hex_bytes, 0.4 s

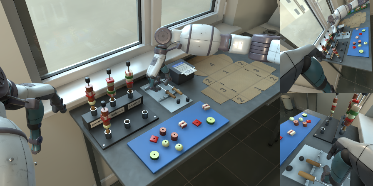R 92 732 958, 33 94 -7, -78 23 -58, 13, tips 24 35 133, 26 82 135, 9 54 93. L -256 459 445, 0 100 0, -15 0 -99, 119, tips 22 14 152, 30 -130 154, 6 -130 154. Base. Camera 1576, -2 62 78, 100 3 0

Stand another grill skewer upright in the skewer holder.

7BD7DF8F08077FA7E6F237FF83480080E7C2800800800800800800800800800800000800800800800800800800800800800800800
